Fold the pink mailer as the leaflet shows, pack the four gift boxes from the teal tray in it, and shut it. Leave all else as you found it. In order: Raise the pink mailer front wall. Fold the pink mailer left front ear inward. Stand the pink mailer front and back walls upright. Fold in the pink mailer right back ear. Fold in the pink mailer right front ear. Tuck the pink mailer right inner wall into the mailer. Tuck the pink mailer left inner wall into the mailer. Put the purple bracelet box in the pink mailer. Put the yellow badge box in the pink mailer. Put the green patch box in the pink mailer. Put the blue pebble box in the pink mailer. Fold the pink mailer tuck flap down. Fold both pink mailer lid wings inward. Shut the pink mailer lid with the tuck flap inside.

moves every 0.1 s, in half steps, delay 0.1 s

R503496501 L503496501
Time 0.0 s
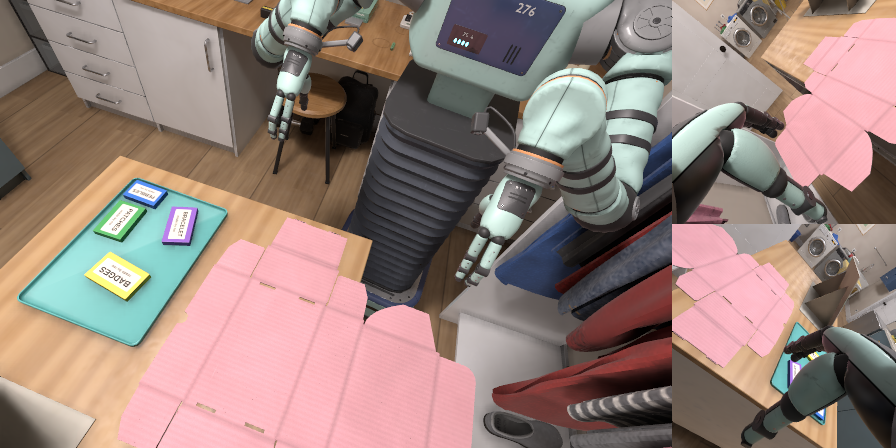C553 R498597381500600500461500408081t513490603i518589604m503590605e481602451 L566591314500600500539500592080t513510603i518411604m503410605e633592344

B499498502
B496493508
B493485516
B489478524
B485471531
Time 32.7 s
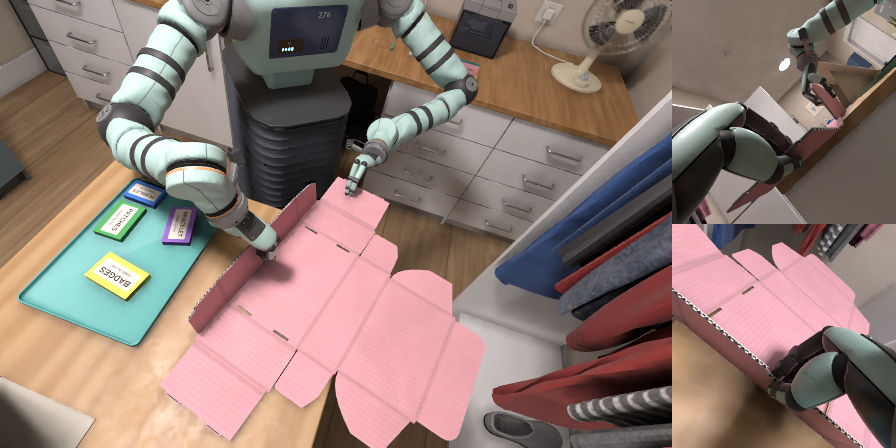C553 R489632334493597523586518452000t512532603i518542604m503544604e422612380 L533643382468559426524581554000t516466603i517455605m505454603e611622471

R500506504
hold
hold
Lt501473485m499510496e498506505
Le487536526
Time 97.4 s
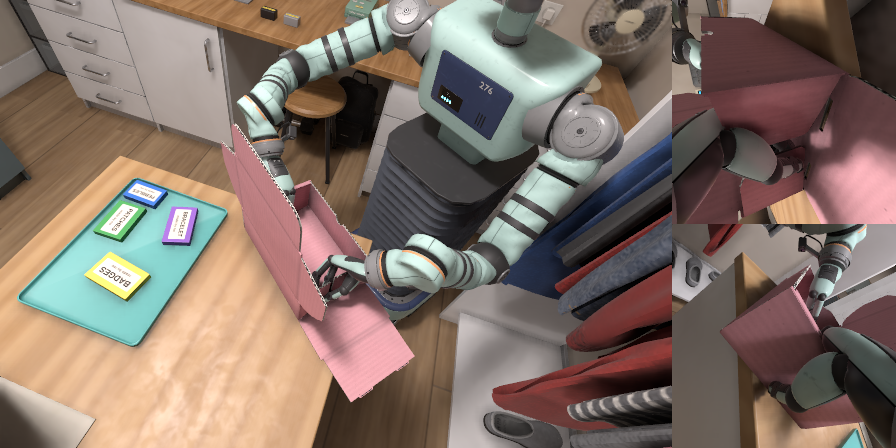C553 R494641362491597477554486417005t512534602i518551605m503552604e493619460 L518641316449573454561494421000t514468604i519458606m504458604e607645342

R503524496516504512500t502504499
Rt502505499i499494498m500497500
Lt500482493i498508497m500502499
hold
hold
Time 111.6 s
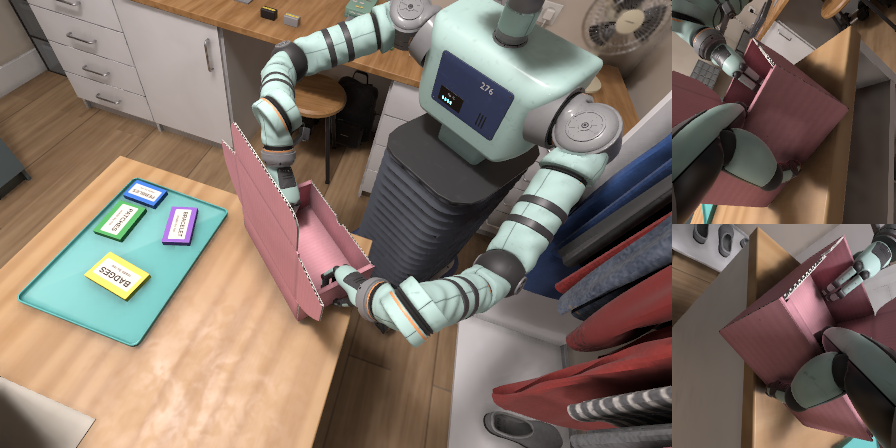C553 R495642362475597501549513414003t513532603i518547603m505548603e491610451 L525642316478597497554510417006t511470603i518452604m504450604e602630328

hold
Li500501500
L498514501499500498500t502493498
hold
R498512501t504527485i499485493 L500512500i500501500
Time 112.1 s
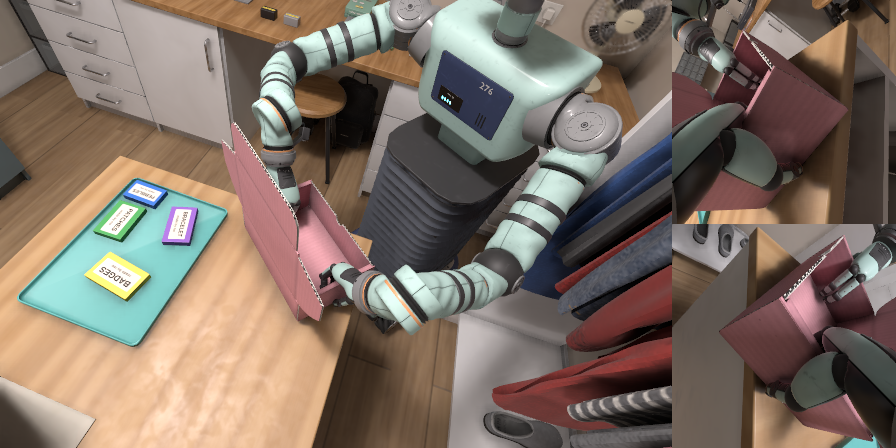C553 R495642362475597501549513414003t513532603i518547603m505549603e491610451 L524642316480598492555504417007t511472603i518453603m504450604e601630329

R497496499t503523489i499488495m499495498 L500494500t503489496i500504499m500501499
R495476498t502520491i499490496m499497499 L499472498t503488496
R499472489505498504500t502518493i499491497 L506468494500496500500t502487496i499506498m500503499
R506484478505494504500t502516493i500491497 L518478488500492500500i499507498
R511494466505490504500t503515494i500492498m500497499 L528490480500490500500i499508497
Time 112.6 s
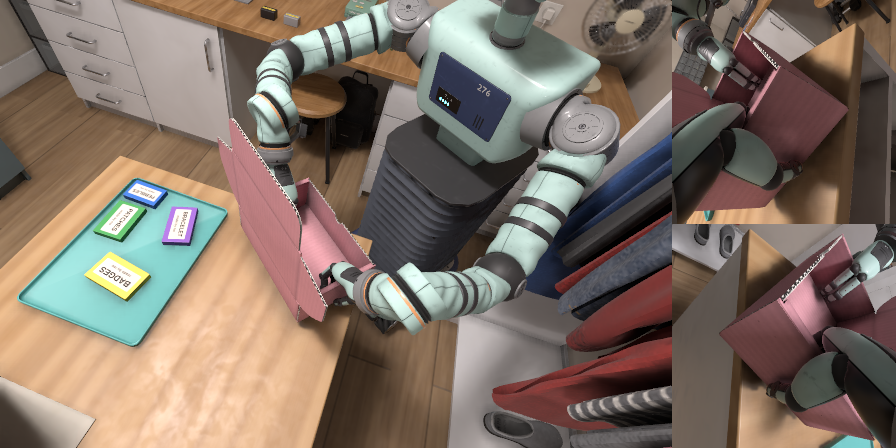C553 R494639360475597502550514415004t512532603i517548603m503549604e490607449 L525639314481598491557504418005t512470603i517453604m504451603e602629326

R510500456504488503500t503514495 L530496472500488500500i500509497m500503500
R509502451504488503500t502513495i500493498 L528496468500486500500t502487496
R509502451503488505500 L529498470500486500500
R508500457503488505500 L527496474500486500500t502485495e514506497
R507500467502492503500 L522496478500488500500
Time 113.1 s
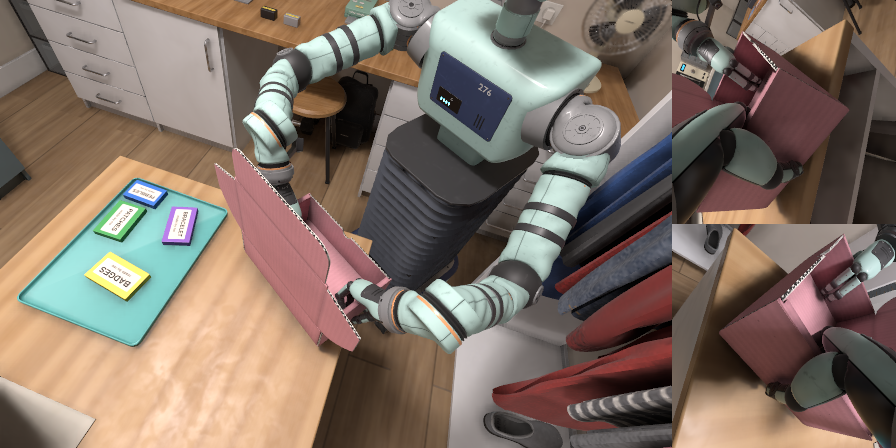C553 R496638347475597499561515422005t513531603i518548604m503550604e495606437 L532638306482598489567504426005t512471604i518454604m504453604e609629323

R505498481502496503500 L515496489
Rt501512496
hold
hold
R499500503 B500499501
B502493506
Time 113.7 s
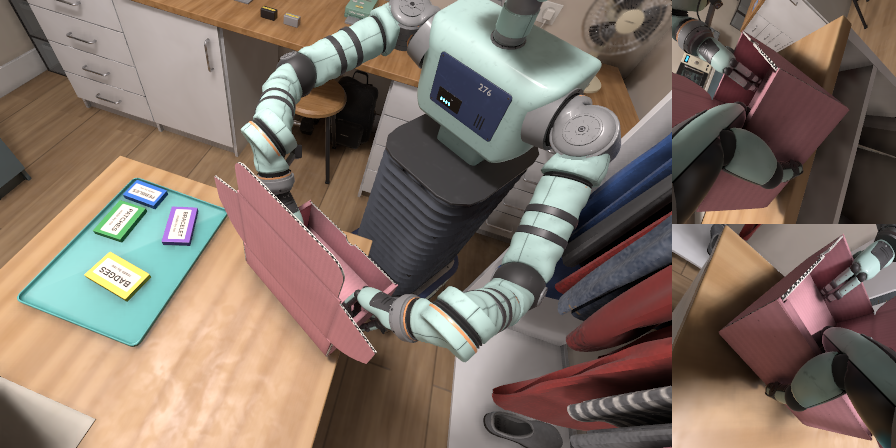C553 R497638343475597498564515424005t513531604i518548604m503550604e497605431 L535638303482598488570504428005t512471604i518454604m504452604e611630323

B504483514
B506473522
B509464529
B512456536
B513449542
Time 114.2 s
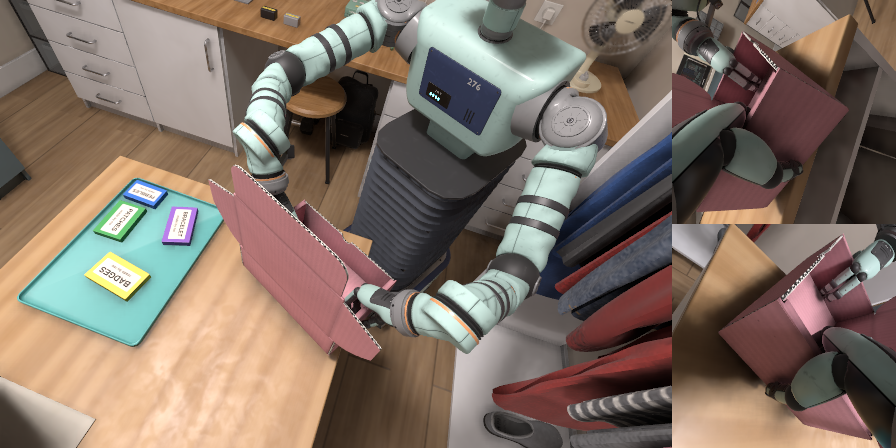C553 R494638342475597496568515429005t513531604i518548604m503550604e488605431 L535638305483598487574504433005t512471604i518454604m504452604e609630330

B515444547
L501492502 B517440550
B517437552
L499496503 B517436553
Lt501486495i499509496m500503498 B517437552
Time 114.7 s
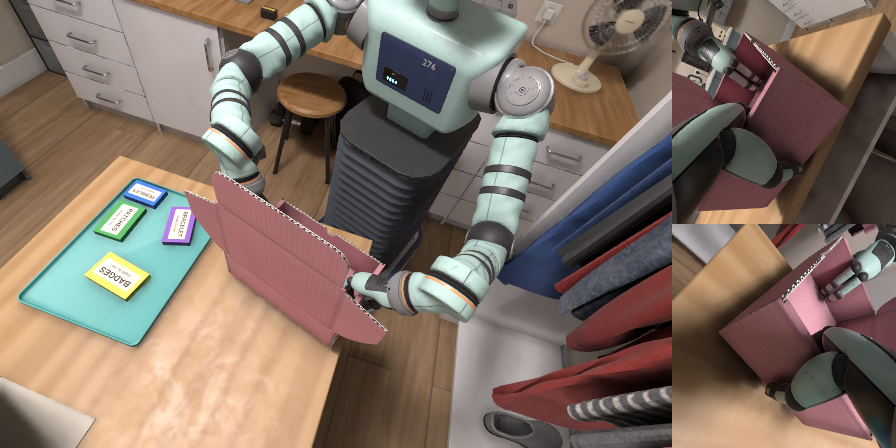C553 R486638339476597491580515442005t513531604i518548604m503550604e465605425 L533638310486598485585504448005t512470604i518454604m504452604e601630348

B516439550
B515444547
B514450542
B512455537
B509463530
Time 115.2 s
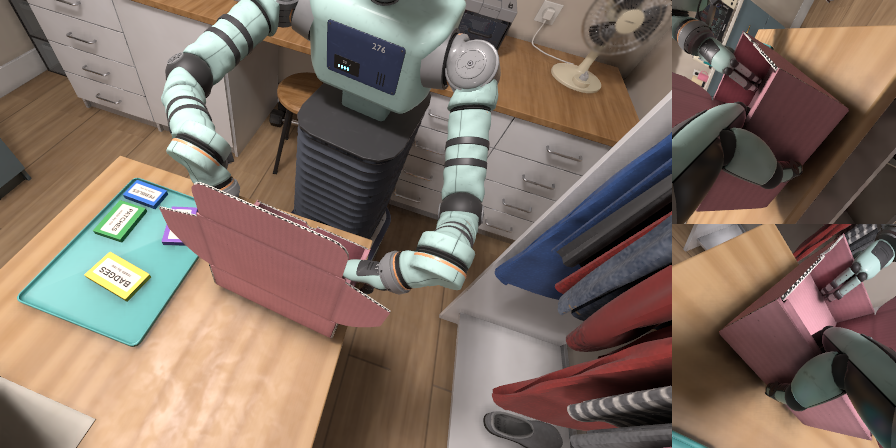C553 R478638335479597487590514458005t513531604i518548604m503550604e442605415 L529638315489598482593504464005t512470604i518454604m504452604e590630365

Rt500511495 B507472523
B504482515
B502492506
hold
hold
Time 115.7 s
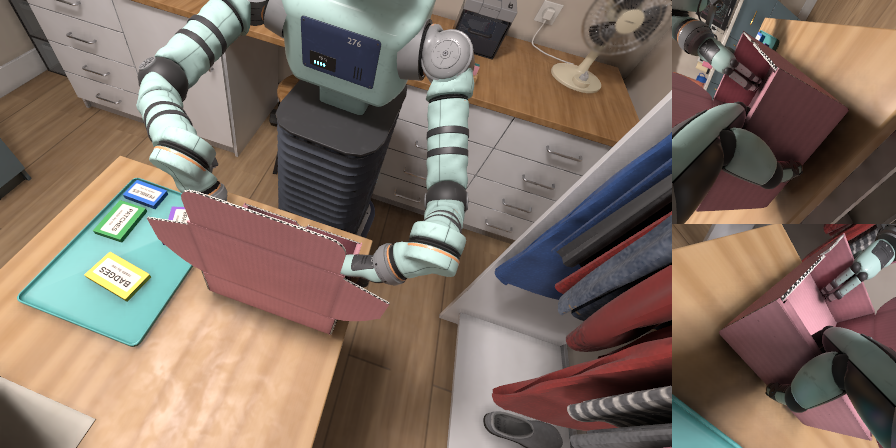C553 R475638333480597486593514465005t513531603i518548604m503550604e433605410 L528638317491598481596504472005t512470604i518454604m504452604e585630371

hold
hold
R494504506500500500500 L494500506
R493510508 L492508507
R493512508 L492510507
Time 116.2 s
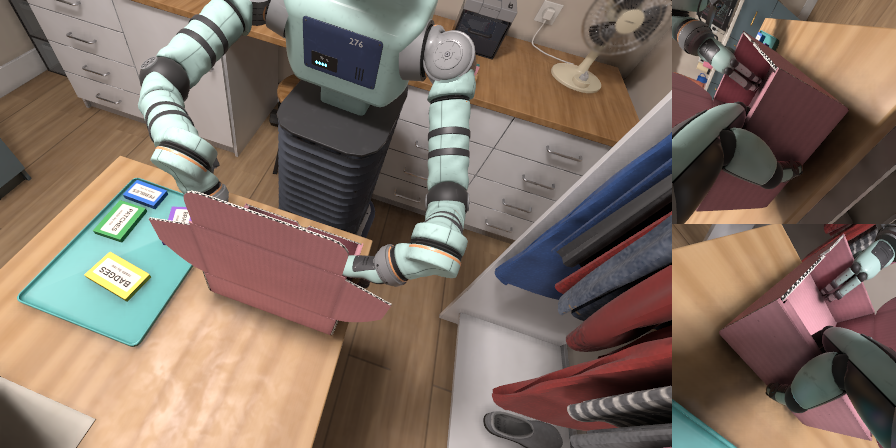C553 R476639333480597486593514465005t513531603i518548604m503550604e432605410 L528639317490598481596504472005t512470604i518454604m504452604e585631372

R492512507t500507499i499495499m501498499 L493510508t500490496i500507497m500502499
R496506505t500502500i500498500m500499500 L497506506t500497499i500502499m500501500
R497500504t500499500i500501500m500501500 Lt500501500i500499500m500499500
Ri500501500 Lt500501500
Rt500498499i500502499m500502499 Lt500502500i500498500m500498500
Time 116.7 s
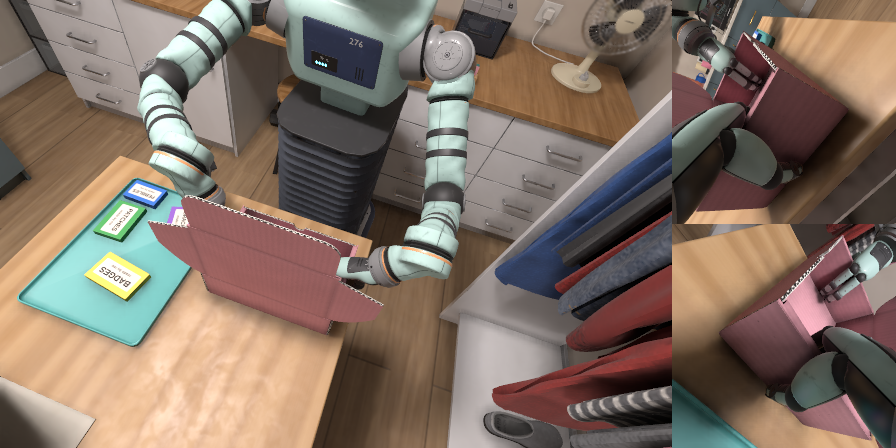C553 R474642334480597486593514465007t512530604i518549605m504551605e431607412 L527642318490598481596504472007t511472604i518453604m504452604e584632373

Rt500498500i500502500m500502500 Lt500502500i500498500m500497500
Rt500493500i500506500m500506500 Lt501505500i500493500m500494500
Rt501487501i500513501m500509501 Lt501510500i500486500m500489500
Rt501485501i500515501m500508501 Li500489500m500490501
Ri500515501 Lt501507500m500493501
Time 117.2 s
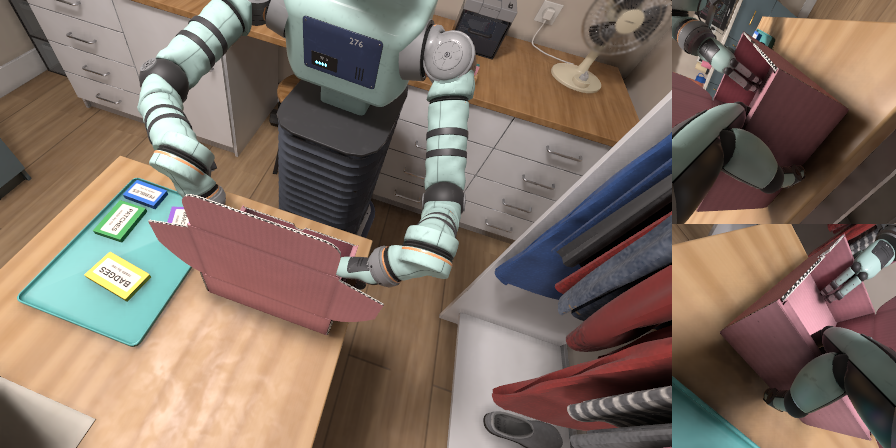C553 R474642334479597486593515465020t512523604i518554604m503557605e431607412 L527642318490598481596504471020t512477604i518445605m504445604e584632373

Rt500497500i500513501 Li500498501
Rt500501500i500512501m500501500
R501496502499500498500t500502500i500511501m500501500 L501492502
R499468507496498493500 L503468505501500502500
R498438513494496485500i500506501 L507442508501502506500
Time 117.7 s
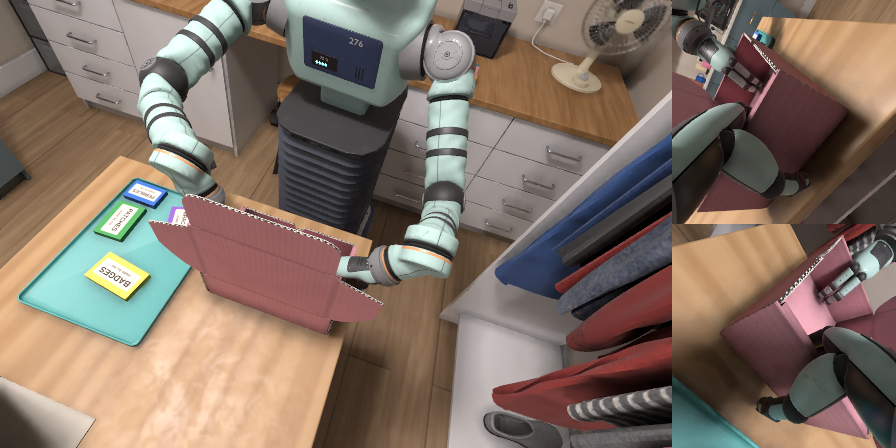C553 R474641334480597486593514465036t513515604i517566605m503562605e431607412 L527641318490598481596504471033t513484604i518438606m503438605e584632373

R497428515492494477500i500495500 L509430511503502510500
R495432516491492471500i500491500 L509428511504502511500e509474483
R493434516490492469500 L509428509503504514500e505474484
R493440513491492471500i500496500 L509434509505502513500
R497462506495494482500i500498500 L517454506505488509500
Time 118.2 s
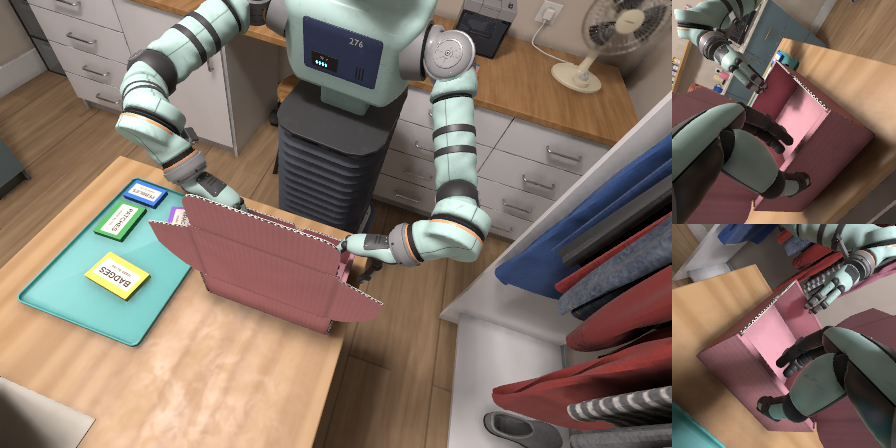C553 R474624337502597477595491470035t513516604i518564605m503563605e424605416 L529624320481597484594514470034t513484604i518438606m503438605e588625368

R499486503 L527474503507474505500
R501496502499500498500 L531482501509470504500
L531484501508470502500
L530484504508470502500e519508510
L530482504508468502500
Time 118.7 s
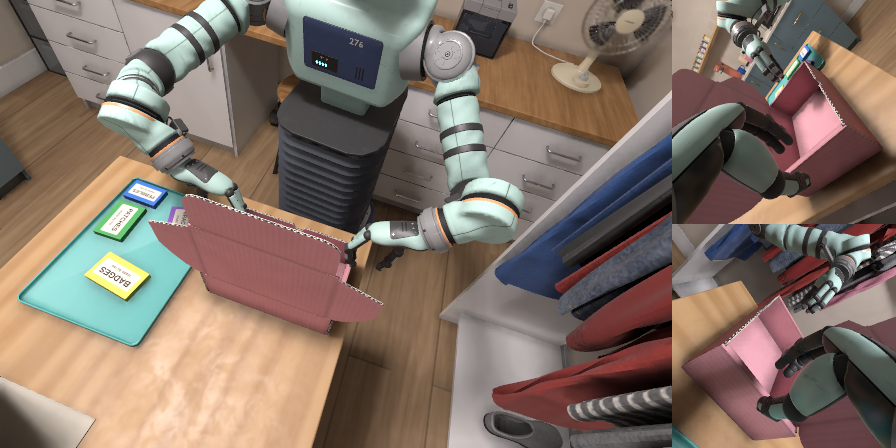C553 R474619338511596475595482473034t513516604i518563605m503563605e423606417 L535616321479597486598520492034t513484604i518438606m503438605e596624369

L527482503506468503500
L529484502507470501500
L529482502508470502500
L529482502508470502500
L529482502508470502500e520498507
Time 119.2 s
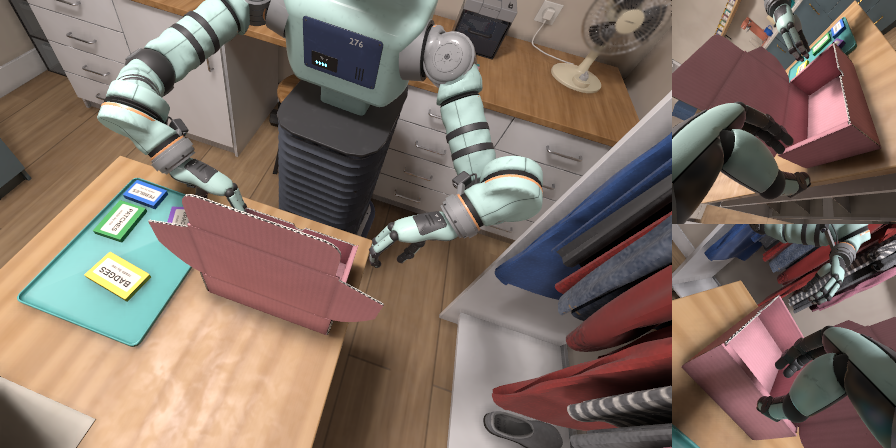C553 R473619338511596475595482473034t513516604i518563605m503563605e423606417 L544612321481597487595522523034t513484604i518438606m503438605e604625372

L530484504507468501500e518498508
L530484504505468502500
L527484503506472503500
L515488503505484502500
hold
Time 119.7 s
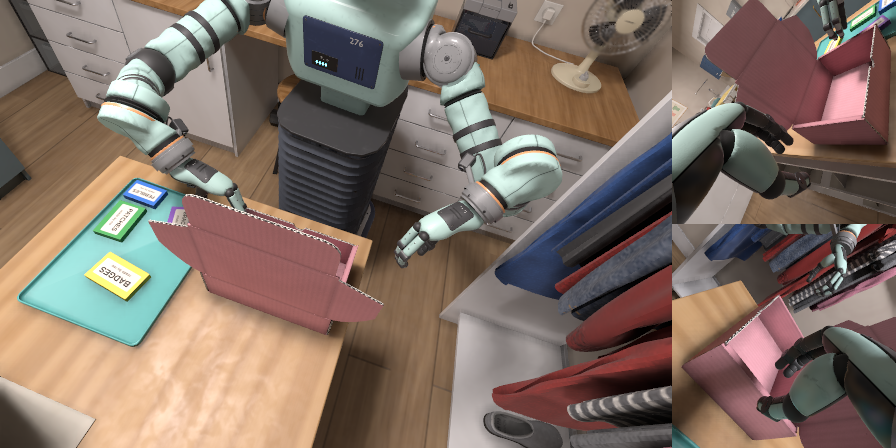C553 R474619338511596475595482473034t513516604i518563605m503563605e423605417 L552608321482598488583521551034t513484604i518438606m503438605e611623375

hold
hold
hold
hold
R498496505 L500496504
R497496506 L501496506
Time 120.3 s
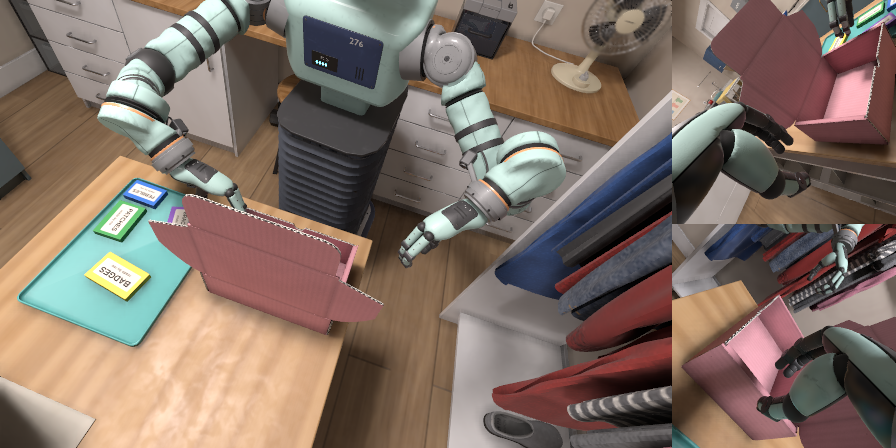C553 R474619338511596475595482473034t513516604i518563605m503563605e423605417 L552608321483598489582521553034t513484604i518438606m503438605e612622375

R498496505
hold
hold
R470492517507490505500t500497500i500503500m500503500
R442488528514480508500
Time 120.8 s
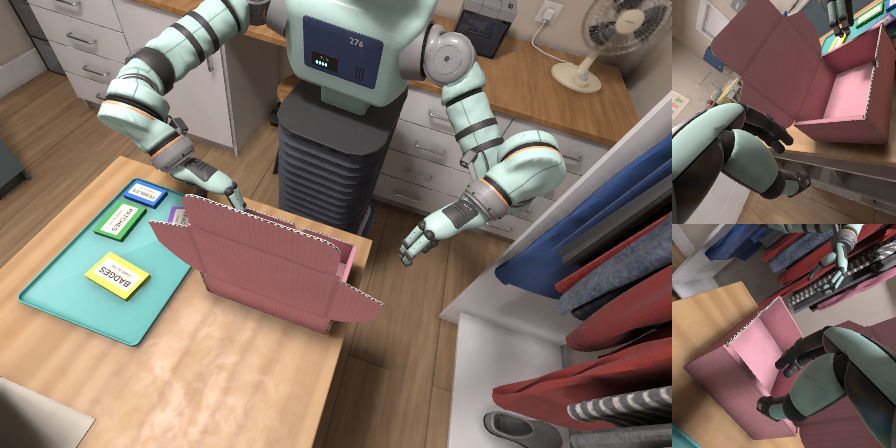C553 R473619339511596476595483474034t513516604i518563605m503563605e423606417 L553608322483598489582521553034t513484604i518438606m503438605e612622375

R433488533515478510500t500492500i500508500m500508500
R432494534515478510500t500498500i500502500m500502500
R433502533517476509500t500494500i500506500m500506500
R437512531518476511500t500498500i500502500m500502500
R449532524516478512500t500493500i500507500m500507500
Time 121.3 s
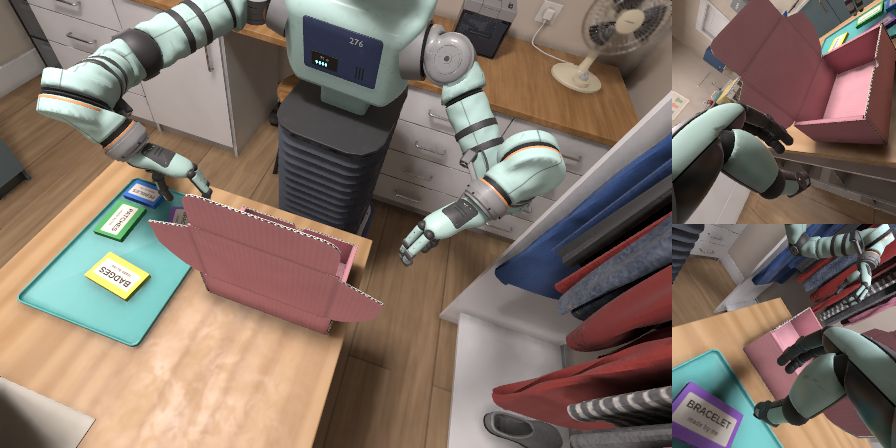C553 R454619347505600492600494494048t513509604i518570605m503570605e419597418 L553608322483598489582521553034t513484604i518438606m503438605e612622375

R462544519514480508500t500489500i500511500m500511500
R480530513t500488500i500512500m500512500
R495508507504498503500
R500498504501500502500t500496500
hold
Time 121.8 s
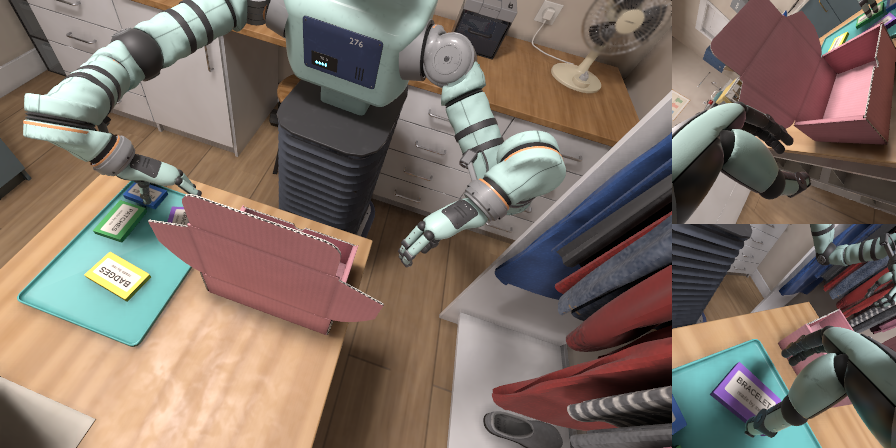C553 R447626350501600500600499504075t513496604i518583606m503583605e419597417 L553608322483598489582521553034t513484604i518438606m503438605e612622375

R500502500
R498520497500502500500
R498540492500506500500
R498548492500508500500
R498546497498506501500
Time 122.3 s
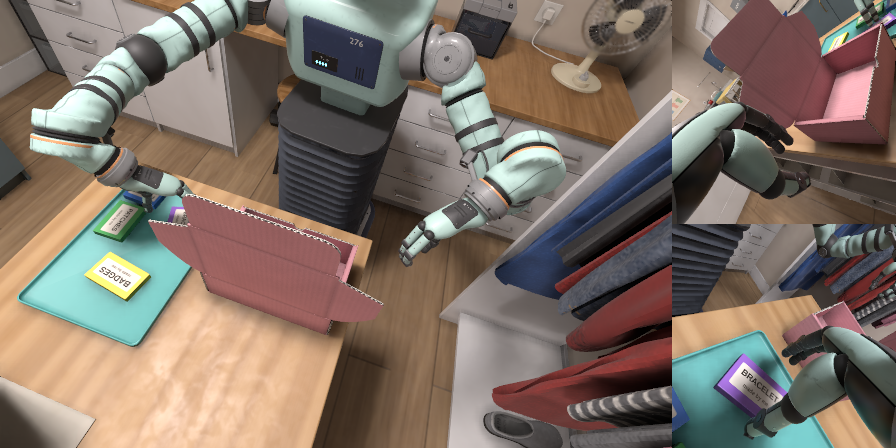C553 R447633349501600500600499502076t513495605i518584606m503583605e421599417 L553608322483598489582521553034t513484604i518438606m503438605e612622375

R500538500498504501500
R501528502500504500500
R500514504500504500500
hold
R499498503
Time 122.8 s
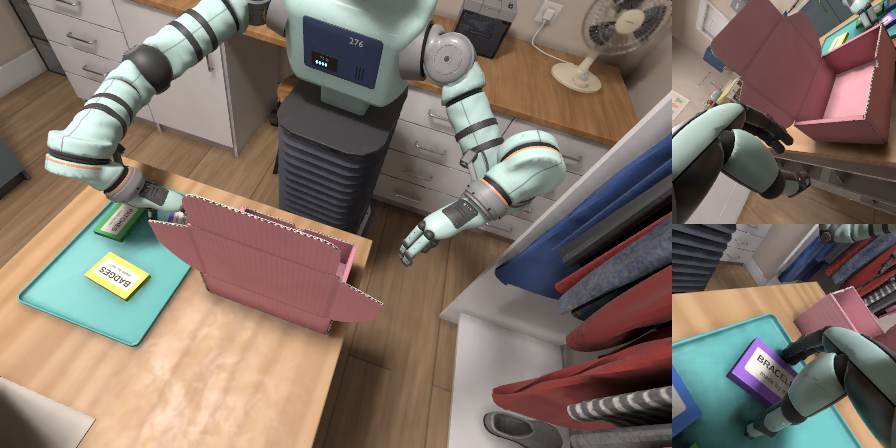C553 R447641348500600500600500498076t513495605i518584606m503583605e422605418 L553608322483598489582521553034t513484604i518438606m503438605e612622375

Rt500503500i500498500m500498500
Rt500508500i500492500m500492500
Rt500512500i500489500m500488500
Rt500511500i500490500m500488500
Rt500504500i500499500m500497500
Rt500505500i500497500m500498500
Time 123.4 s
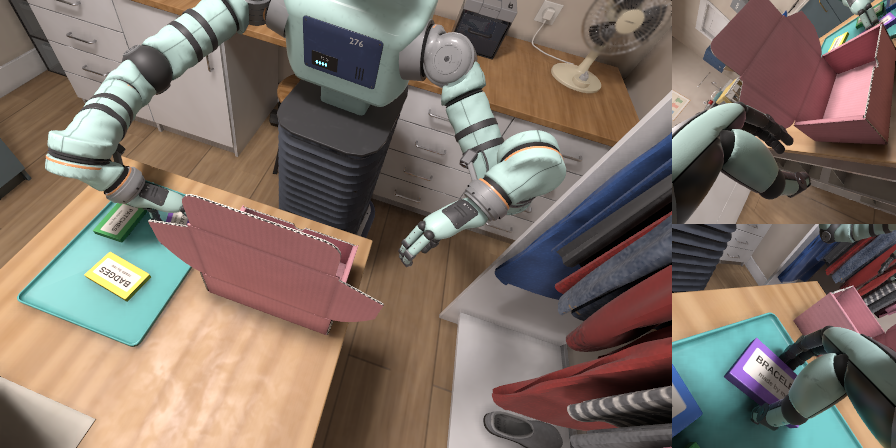C553 R447641348500600500600500498052t513507605i518572606m503571605e422605418 L553608322483598489582521553034t513484604i518438606m503438605e612622375

Rt500510499i500493499m500497499
Rt500503500i500497500m500495500
Rt500499500m500499500
Rt500506500i500496500m500498500
Rt501514498i500492499m500497499
Rt501518497i500490499m500495499
hold
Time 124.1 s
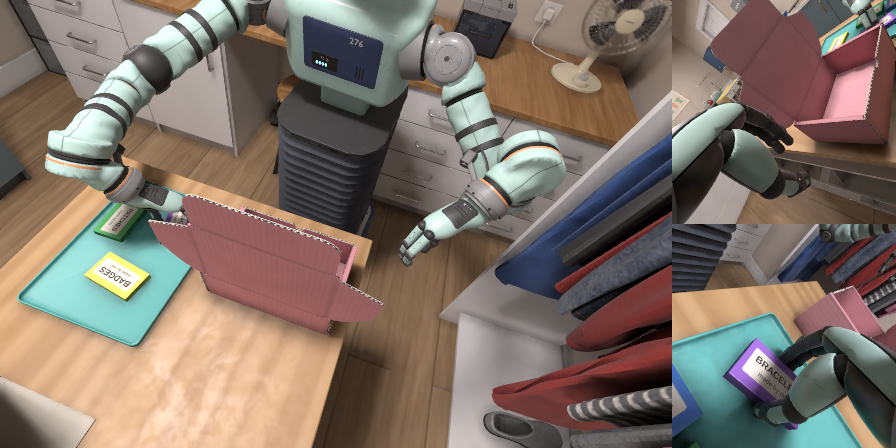C553 R447641348500600500600500498046t513511605i518569605m503570605e422605418 L553608322483598489582521553034t513484604i518438606m503438605e612622375

Rt501517498i500488499m500493499
Rt500516498
hold
R501494502
R501480502
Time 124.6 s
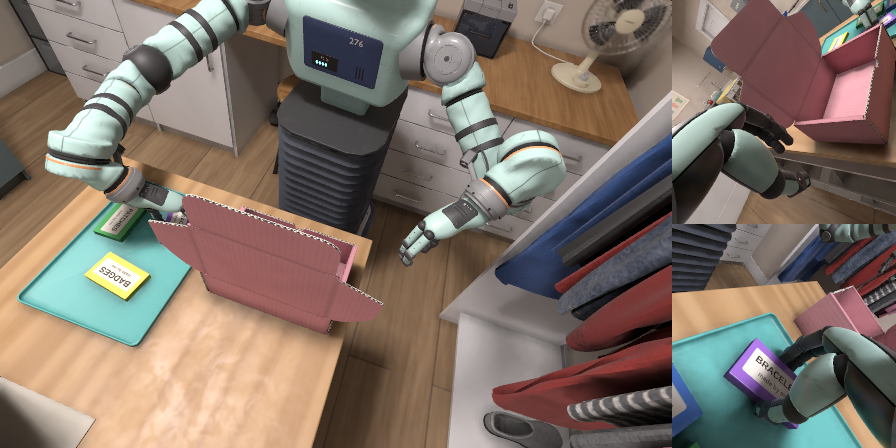C553 R447641348500600500600500498045t513511605i518568605m503569605e422605418 L553608322483598489582521553034t513484604i518438606m503438605e612622375

R500462504
R500448504
R500440504
R499434503
R499434503t502517497
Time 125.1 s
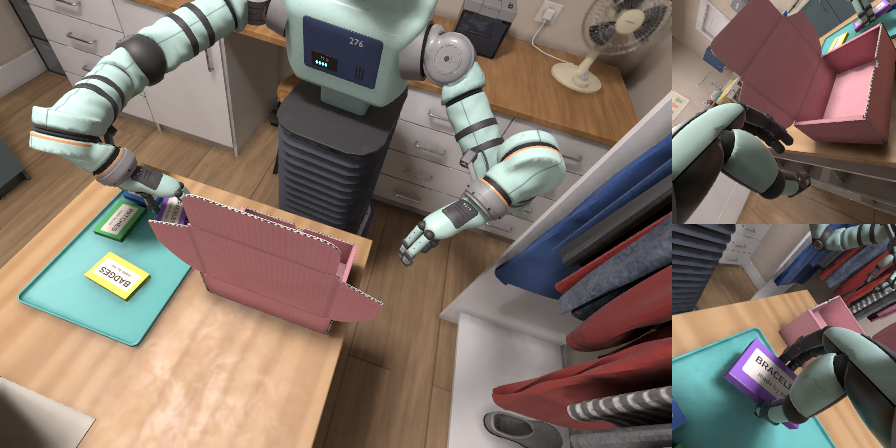C553 R447629348500600500600500498045t512511605i518568605m503569605e420599417 L553608322483598489582521553034t513484604i518438606m503438605e612622375

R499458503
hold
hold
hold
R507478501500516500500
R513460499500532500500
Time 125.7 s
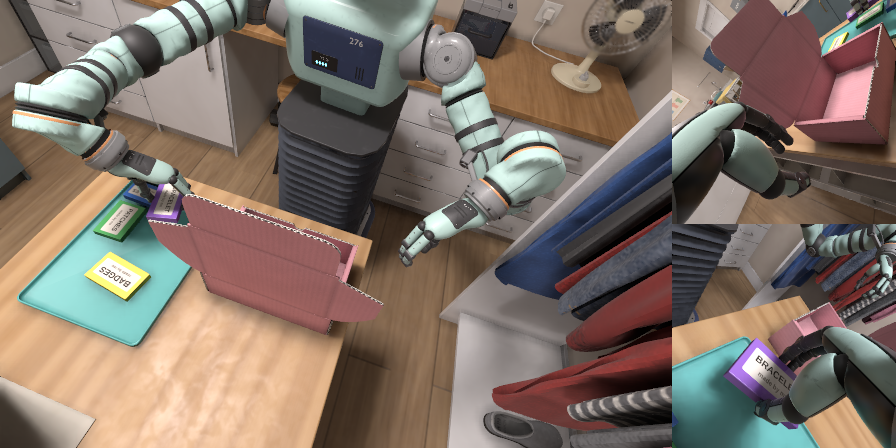C553 R447623348500600500600500498045t513512605i518568605m503569605e420594416 L553608322483598489582521553034t513484604i518438606m503438605e612622375

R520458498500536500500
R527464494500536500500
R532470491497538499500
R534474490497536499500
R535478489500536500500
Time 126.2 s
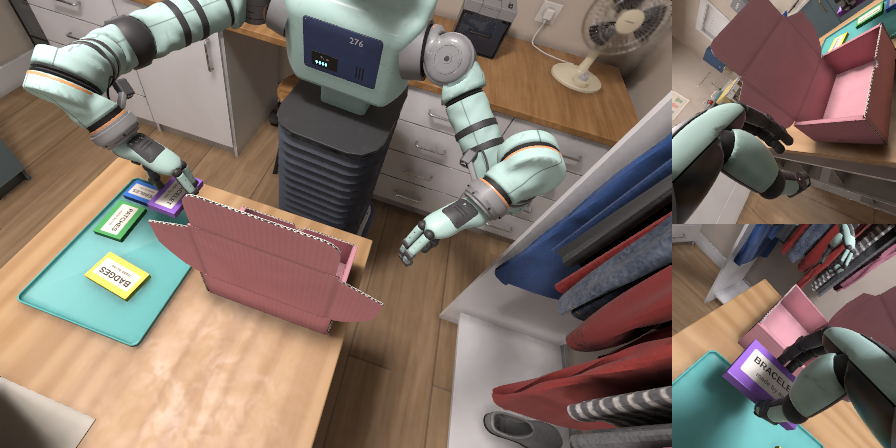C553 R453613346500600500593500464045t513512605i518568606m503569605e416592419 L553608322483598489582521553034t513484604i518438606m503438605e612622375

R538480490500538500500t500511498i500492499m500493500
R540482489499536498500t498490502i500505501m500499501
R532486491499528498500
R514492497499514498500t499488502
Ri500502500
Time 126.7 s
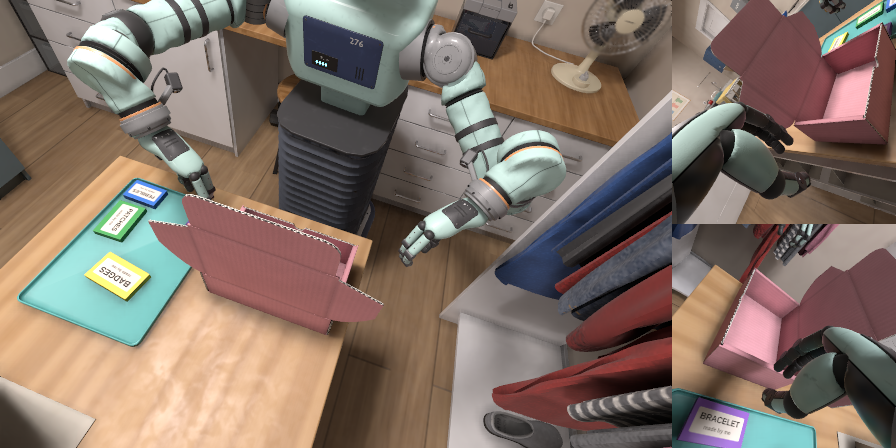C553 R463609342500600500577500436027t513521604i518561605m503562605e416589419 L553608322483598489582521553034t513484604i518438606m503438605e612622375

hold
R494502506500496500500t500496500i500503500m500503500
R479518512500486500500t500492500i500507500m500507500
R466534517500476500500t500497500i500503500m500503500
R466544517500472500500t500494500i500506500m500506500
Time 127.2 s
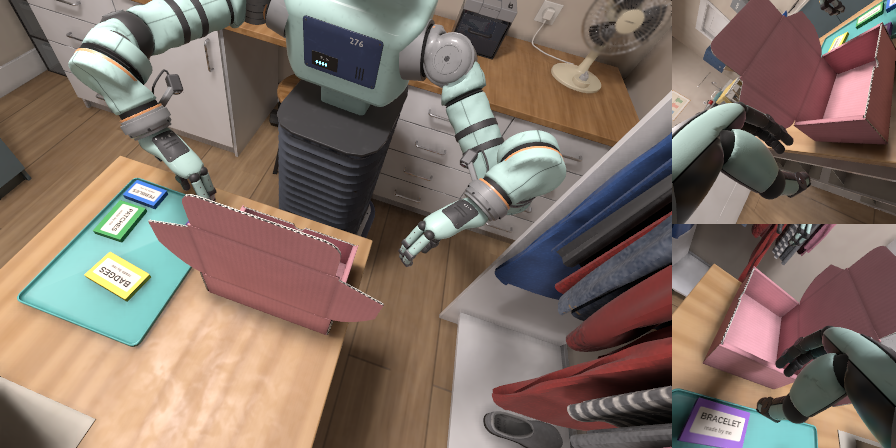C553 R461611343500600500579500438040t513513604i518566605m503566605e416591419 L553608322483598489582521553034t513484604i518438606m503438605e612622375

R475550512500470500500t500498500i500503500m500503500
R486556508500472500500t500492500i500508500m500508500
R492550507498478501500t500489500i500510500m500510500
R496528505498488501500m500509500
R499504503
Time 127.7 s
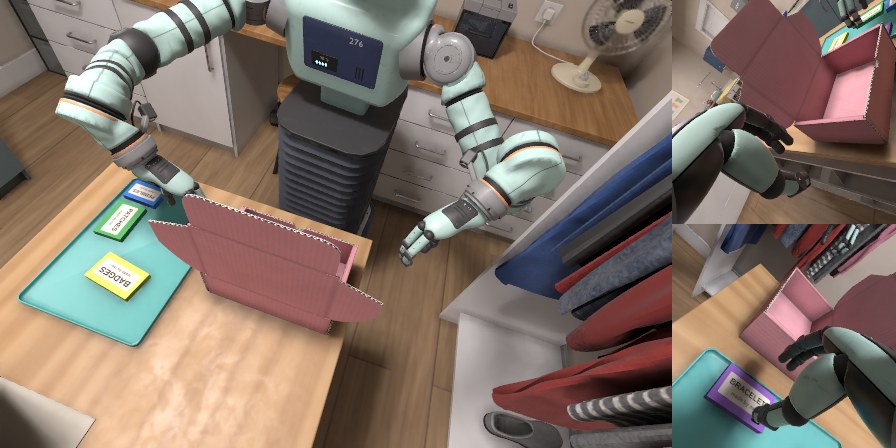C553 R455625345500600500592499461059t512504605i518575606m503575605e416599421 L553608322483598489582521553034t513484604i518438606m503438605e612622375

hold
hold
R499518503
R498540501
R498544501
